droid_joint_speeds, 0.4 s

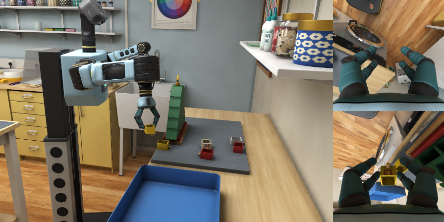R joints 103 30 -108 129 89 -93 85, 326 -125 983, 7 -32 -94, 98 22 0, 48, tips 18 -32 131, 19 32 131, -19 25 133, -19 -26 133. L joints 122 105 -103 131 96 -109 -45, 303 400 1081, -1 0 -100, -30 95 0, 50, tips 19 33 131, 19 -33 131, -19 -33 131, -19 33 131. Torso joints 742. Base. Camera 313 -1292 1417, 8 95 -30, 100 -8 2

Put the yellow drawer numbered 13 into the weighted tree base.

[-0.02, -0.59, -0.10, -0.13, -0.49, 0.20, -0.95, 0.57, 0.000, 0.000, 0.000, 0.000, 0.000, 0.000, 0.000, 0.000, 0.000, 0.000, 0.000, 0.000, 0.00, 0.00, 0.00, 0.00, 0.00, 0.01, 0.00, 0.56, 0.000, 0.000, 0.000, 0.000, 0.000, 0.000, 0.000, 0.000, 0.000, 0.000, 0.000, 0.000, 0.002, 0.000, 0.000, 0.000]
